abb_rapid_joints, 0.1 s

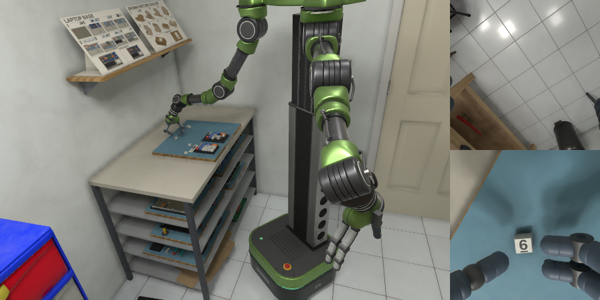R joints 59 26 52 37 -56 116, 429 -683 45, 0 0 -100, -99 16 0, 26, tips 0 -22 129, 12 21 131, -12 21 131. L joints 50 78 3 -31 -107 -52, 468 760 335, 0 0 -100, -100 0 0, 126, tips 0 75 145, 12 -74 147, -12 -74 147. Torso joints 810. Base. Camera 931 1069 906, -38 -78 -49, -87 48 -10
T_ROB_R: MoveAbsJ [58.6,26.5,52.1,36.5,-55.7,115.9], vmax, fine, tool0;
T_ROB_R: g_MoveTo 25.6;
T_ROB_R: Set_thumb [0.0,-21.9,129.3];
T_ROB_R: Set_index [11.5,20.8,130.7];
T_ROB_R: Set_middle [-11.5,20.8,130.6];
T_ROB_L: MoveAbsJ [49.7,77.7,3.4,-30.8,-107.2,-52.1], vmax, fine, tool0;
T_ROB_L: g_MoveTo 126.1;
T_ROB_L: Set_thumb [0.0,75.2,145.4];
T_ROB_L: Set_index [11.5,-74.1,146.5];
T_ROB_L: Set_middle [-11.5,-74.1,146.5];
Set_torso [809.9];
Set_base [0.0,0.0,0.0];

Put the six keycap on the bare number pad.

T_ROB_R: MoveAbsJ [58.6,26.8,51.0,36.8,-55.2,115.4], vmax, fine, tool0;
T_ROB_R: g_MoveTo 25.2;
T_ROB_R: Set_thumb [0.0,-21.7,129.2];
T_ROB_R: Set_index [11.5,20.5,130.5];
T_ROB_R: Set_middle [-11.5,20.5,130.4];
